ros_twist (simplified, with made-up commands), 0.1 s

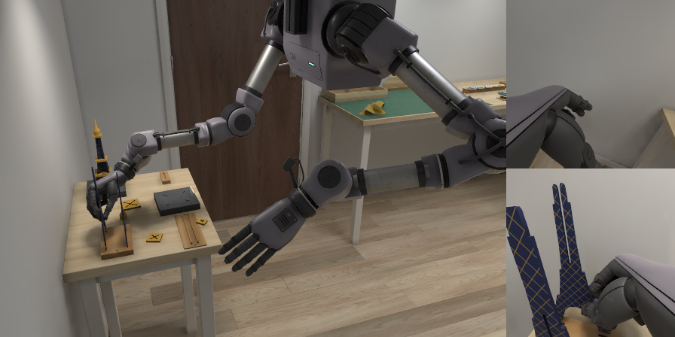R 647 -69 84, 11 66 -74, 99 0 15, 0, tips 15 41 123, 21 53 125, 5 52 125, -12 43 56, -28 40 51. L 348 331 192, 37 -53 -77, -82 -58 1, 96, tips 15 12 123, 26 -105 124, 5 -106 125, -16 -106 122, -40 -102 103. Base. Camera 557 1052 700, -28 -87 -41, -95 31 -1

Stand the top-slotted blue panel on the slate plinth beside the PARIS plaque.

right_twist: {linear: {x: 0.000, y: -0.002, z: 0.047}, angular: {x: 0.00, y: 0.00, z: 0.00}}
right_gripper: {position: 0.000}
right_thumb: {thumb_x: 0.000, thumb_y: 0.000, thumb_z: 0.000}
right_index: {index_x: 0.000, index_y: 0.000, index_z: 0.000}
right_middle: {middle_x: 0.000, middle_y: 0.000, middle_z: 0.000}
right_ring: {ring_x: 0.000, ring_y: 0.000, ring_z: 0.000}
right_little: {little_x: 0.000, little_y: 0.000, little_z: 0.000}
left_twist: {linear: {x: 0.000, y: 0.000, z: 0.000}, angular: {x: 0.00, y: 0.00, z: 0.00}}
left_gripper: {position: 0.096}
left_thumb: {thumb_x: 0.000, thumb_y: 0.000, thumb_z: 0.000}
left_index: {index_x: 0.000, index_y: 0.000, index_z: 0.000}
left_middle: {middle_x: 0.000, middle_y: 0.000, middle_z: 0.000}
left_ring: {ring_x: 0.000, ring_y: 0.000, ring_z: 0.000}
left_little: {little_x: 0.000, little_y: 0.000, little_z: 0.000}
cmd_vel: {linear: {x: 0.000, y: 0.000}, angular: {z: 0.00}}
